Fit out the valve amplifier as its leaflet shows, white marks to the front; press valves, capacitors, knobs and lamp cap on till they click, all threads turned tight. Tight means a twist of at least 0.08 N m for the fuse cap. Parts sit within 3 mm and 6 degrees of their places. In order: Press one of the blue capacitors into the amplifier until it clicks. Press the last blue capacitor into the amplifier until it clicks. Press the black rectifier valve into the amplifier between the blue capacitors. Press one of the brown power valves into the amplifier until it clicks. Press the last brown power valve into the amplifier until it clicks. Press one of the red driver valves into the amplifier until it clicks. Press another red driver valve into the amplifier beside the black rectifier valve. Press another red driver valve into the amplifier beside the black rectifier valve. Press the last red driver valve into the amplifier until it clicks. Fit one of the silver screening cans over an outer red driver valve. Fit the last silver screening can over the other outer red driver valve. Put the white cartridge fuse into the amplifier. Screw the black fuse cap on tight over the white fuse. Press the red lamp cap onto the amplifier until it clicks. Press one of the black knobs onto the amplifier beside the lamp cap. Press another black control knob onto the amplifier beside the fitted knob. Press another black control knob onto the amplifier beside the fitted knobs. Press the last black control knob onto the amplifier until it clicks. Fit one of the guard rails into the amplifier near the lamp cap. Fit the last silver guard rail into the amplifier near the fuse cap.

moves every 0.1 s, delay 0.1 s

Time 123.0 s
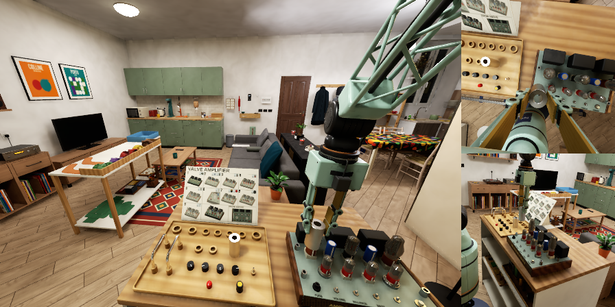C520 R570599351497600502599504487045e545449255 E483520

R552481486
R552481488498501496500
R553481490
R554481492498501497500
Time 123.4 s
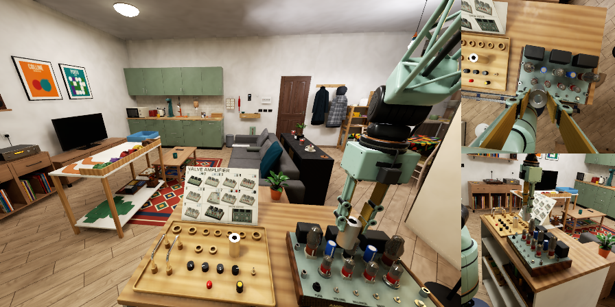C520 R592590345497600502599503486045e544449252 E483520

R554482494
R554484495497501497500
R555491497498502497500
R554501498
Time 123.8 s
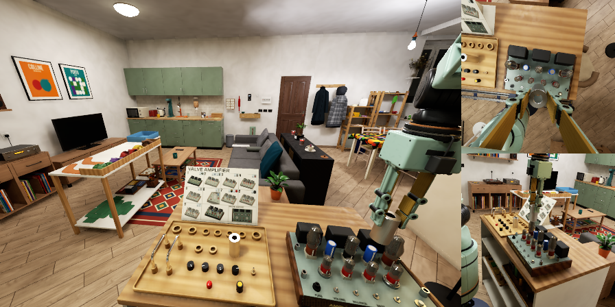C520 R614582342497600501599503485045e549449257 E483520

R544522498
R531540499
R517552500499500496500
R506555500
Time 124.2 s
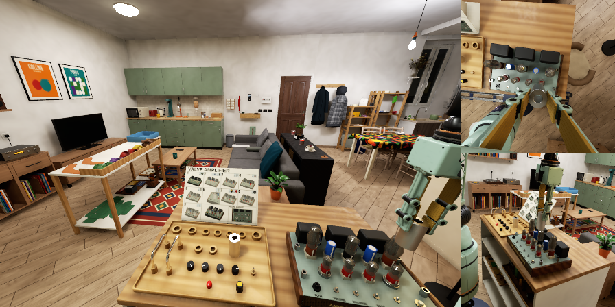C520 R633593341497600500599503483045e563451270 E483520

R501556500
R500554500
R500548500
R499539500
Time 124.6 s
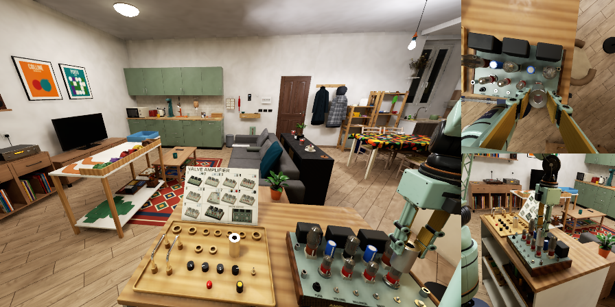C520 R634613341499600499599501483045e571453278 E483520

R499526500
R500516500
R500507499
hold
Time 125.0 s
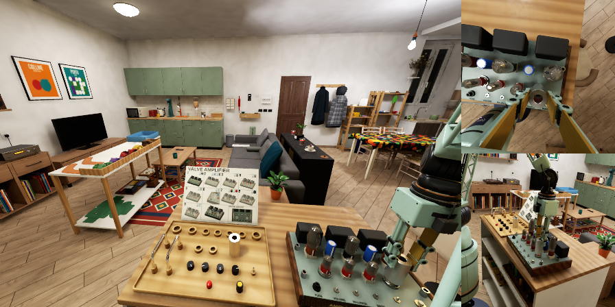C520 R634626341500600500599500483045e577455284 E483520

hold
hold
R500503500
R500507501
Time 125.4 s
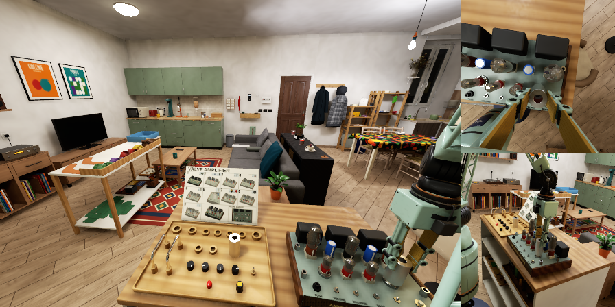C520 R634626341500600500599500483045e577455284 E483520

R500508501
R500506500
R500506500
R500506500
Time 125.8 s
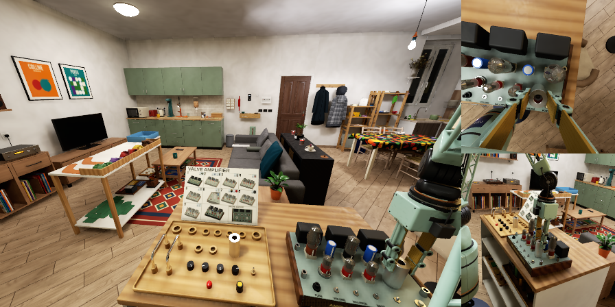C520 R634629341500600500599500483045e579456286 E483520

R500506500
R500504500
hold
hold
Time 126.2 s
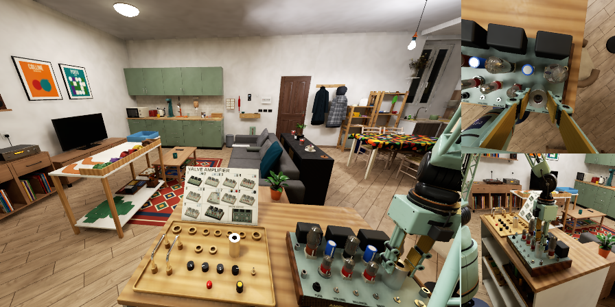C520 R634631341500600500599500483045e580457287 E483520

R500500500
hold
hold
hold
R500500500500500500515
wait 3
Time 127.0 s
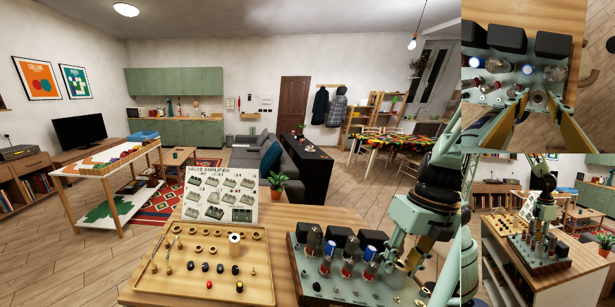C520 R634631341500600500599500483054e580457287 E483520

hold
hold
R500496500
R500489500
R499477500
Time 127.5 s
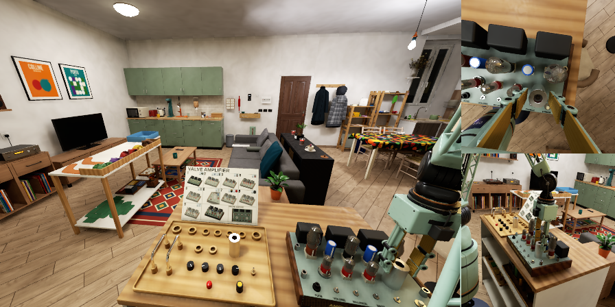C520 R634630341500600500599500483060e580456287 E483520

R496468500
R483463501
R468467501
R454482502
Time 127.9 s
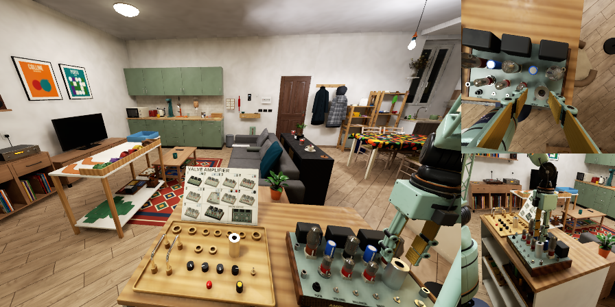C520 R629617341500600500599500483060e571453279 E483520

R447498502500499501500
R443507503
R441508504
R441508505
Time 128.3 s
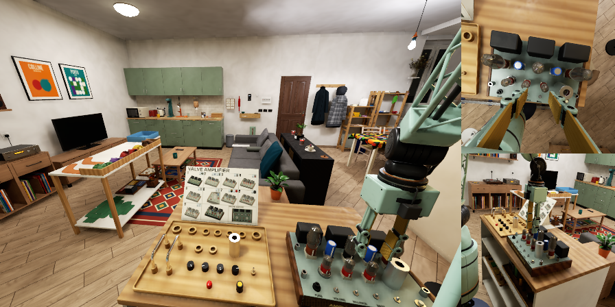C520 R604616343503600500599497484060e556450271 E483520

R442508507500499503500
R445508507
R446509508501499504500
R448508510
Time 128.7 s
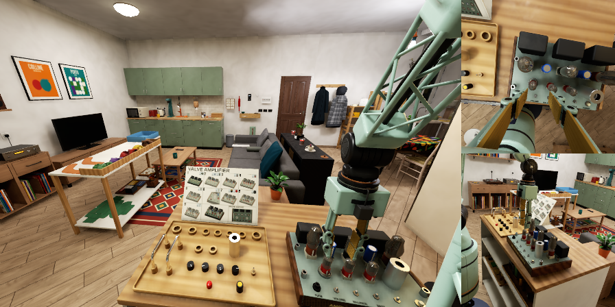C520 R583619346504600499599496485060e551450269 E483520

R448507511501499505500
R449508513
R449508514
R449508517500499504500
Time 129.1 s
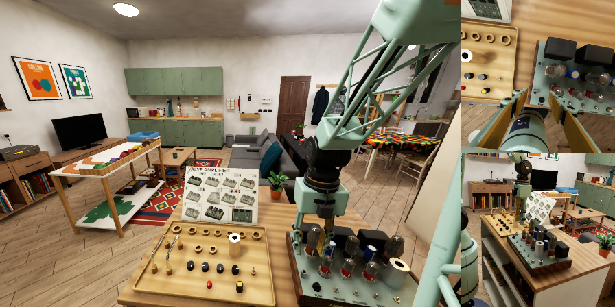C520 R562622351503600500599497486060e548450272 E483520

R449508519500499504503
R448509521501499504500
R447509523
R447508525
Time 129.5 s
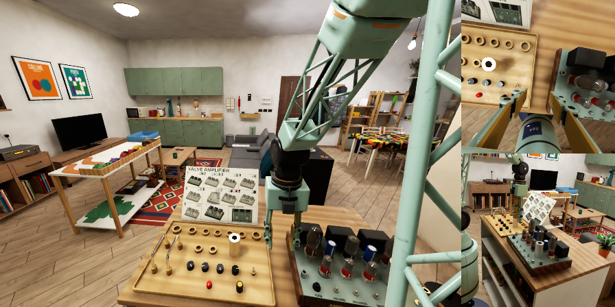C520 R538625361504600500599496487063e541452284 E483520

R448508526500499504500
R449509527
R449509528501499504500
R452509527501499504500
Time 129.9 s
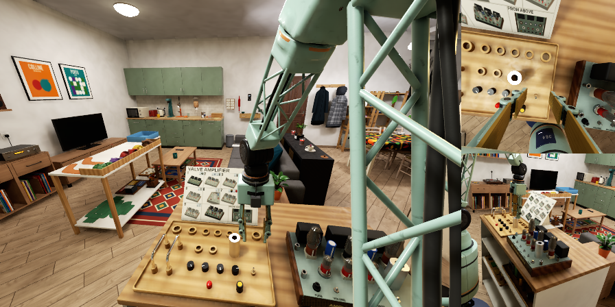C520 R516628373503600499599497488063e533455297 E483520

R459508523
R469509518
R483510510
R494510504
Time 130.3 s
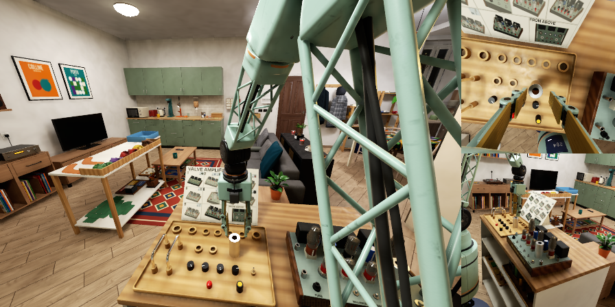C520 R504631380502600499599497489063e527459305 E483520

R500506500
hold
hold
hold
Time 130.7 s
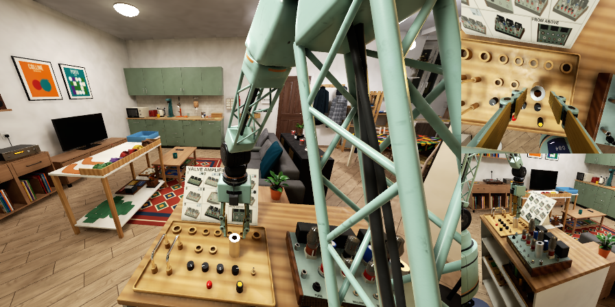C520 R503633381500600500599500489063e526459307 E483520

R499505500
R499511500
R499521501
R500525500
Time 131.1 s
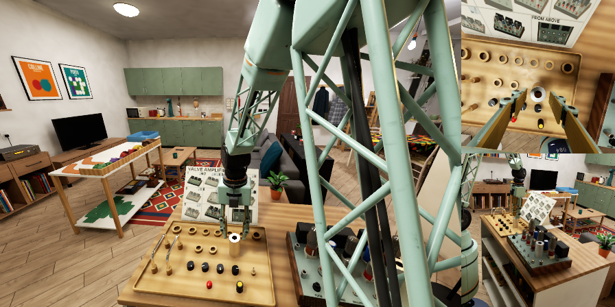C520 R503637381500600500599500489063e526460309 E483520

R500522500
R500514499
R500506500
R500502500
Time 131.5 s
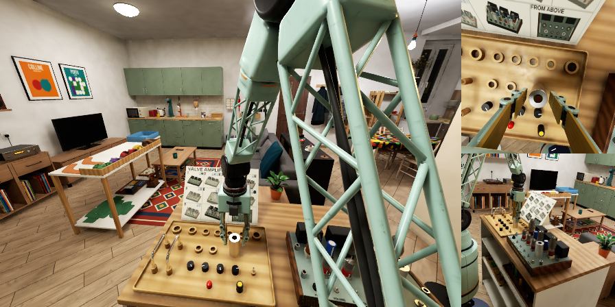C520 R503645381500600500599500489063e524463316 E483520

hold
R500500500500500500460
R500500500500500500460
R500500500500500500460
hold
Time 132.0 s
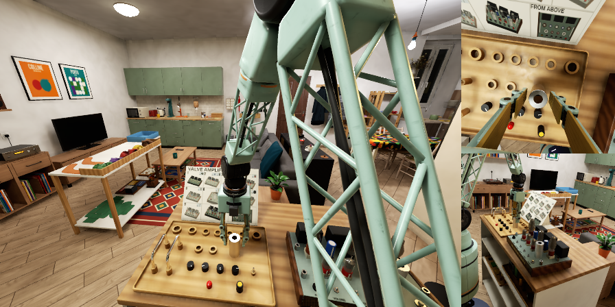C520 R503645381500600500599500489063e523463317 E483520

R500500500500500500460
R500500500500500500490
R500500500500500500490
R500500500500500500490
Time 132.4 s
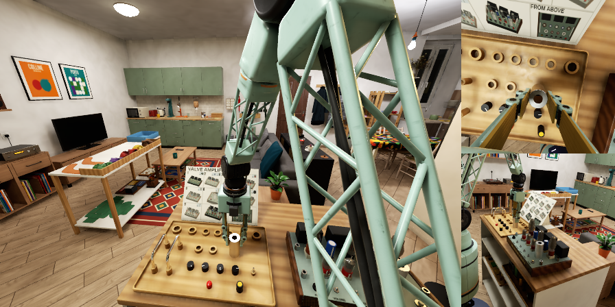C520 R503645381500600500599500489045e524463317 E483520

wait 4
R500495500
R500489500
R501478499
R504469498
R516462494
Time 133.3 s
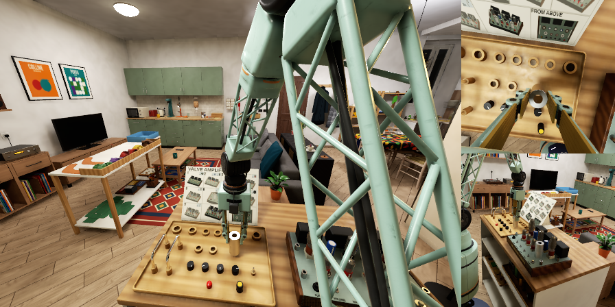C520 R503638380500600500599500489045e526460309 E483520

R528461491
R538464486
R542467484499501499500
R544469483
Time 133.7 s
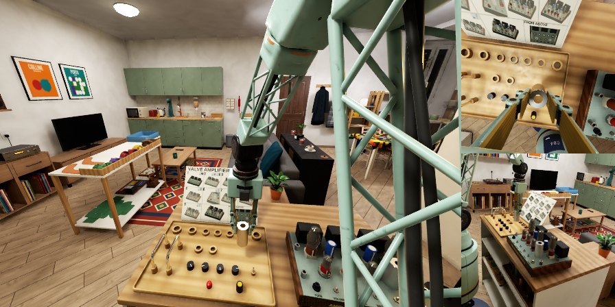C520 R513624377499600501599502489045e534455296 E483520

R545470483499501498500
R545470483499502498500
R545470483
R544469483498501497500
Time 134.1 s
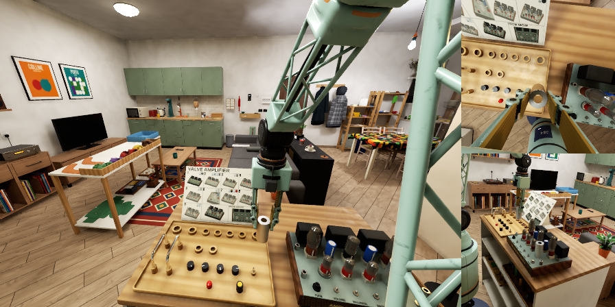C520 R532611369497600502599503487045e542451278 E483520

R545470483
R545470483498501497500
R545470484
R545469484498501496500
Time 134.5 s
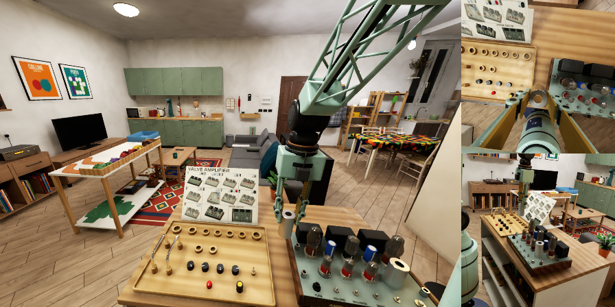C520 R550598362497600501599503486045e545449262 E483520

R545471483498501496500
R547476482498501497500
R547485482498502497500
R540509485
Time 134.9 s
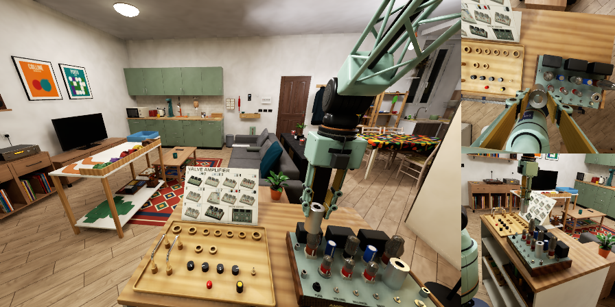C520 R572585354497600502599503484045e544449250 E483520

R530534489
R517550495
R506554498
R500555500
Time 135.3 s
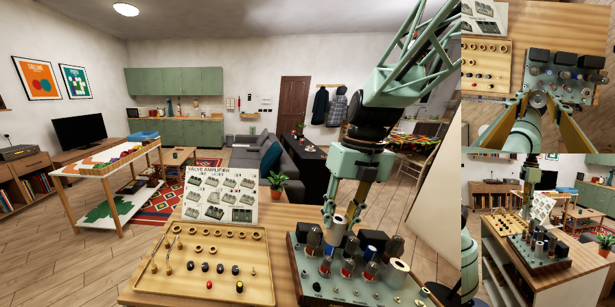C520 R582596350498600499598502483045e546449258 E483520

R499554500
R500547500
R500539500
R500526499
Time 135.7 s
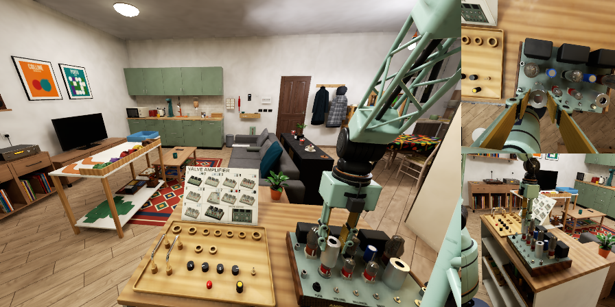C520 R582619350500600499599500483045e552450273 E483520

R500516500
R500506499
R500503500
hold
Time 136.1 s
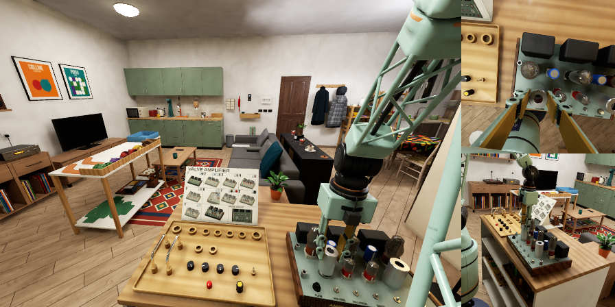C520 R582627349500600500599500483045e555451279 E483520

hold
R500503500
R500506500
R500508501
